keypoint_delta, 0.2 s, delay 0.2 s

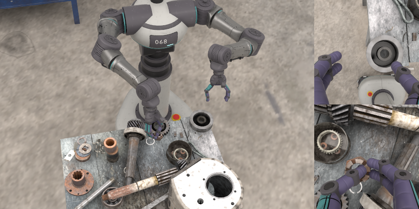R 34 1270 834, 16 88 -45, -80 -15 -58, 0, tips 0 -5 94, 8 6 96, -8 7 96. L 255 1262 992, 4 91 -41, -100 1 -8, 55, tips 0 34 96, 8 -33 97, -8 -33 97. Camera 1394, 2 80 61, 100 -3 0

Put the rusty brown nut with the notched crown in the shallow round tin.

R559541497511498501522498502t500509496i500493498m500492497 L500500500495500500504500500t500500500i500500500m500499500
